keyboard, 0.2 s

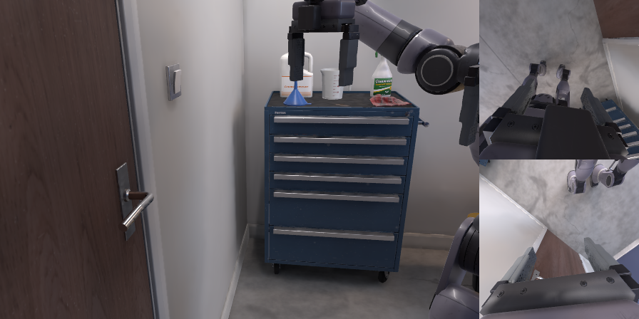R 139 85 678, 0 100 0, 68 0 -74, 94. L 320 135 424, 0 100 0, -67 0 74, 94. Camera 1234, -1 33 94, 100 2 0

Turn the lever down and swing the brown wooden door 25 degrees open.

R> x36
